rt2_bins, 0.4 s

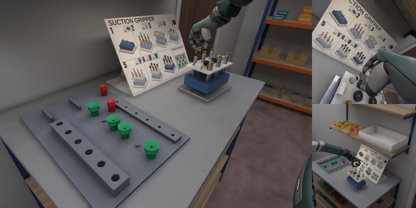R 595 -107 170, 5 -1 -100, 97 -22 5, 1, tips 18 34 106, 19 57 108, 7 44 63. Base. Camera 224 507 365, 57 -62 -54, -71 -70 5

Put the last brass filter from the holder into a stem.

0 127 128 124 128 128 128 255 128 128 128 128 128 128 128 128 128 128 128 128
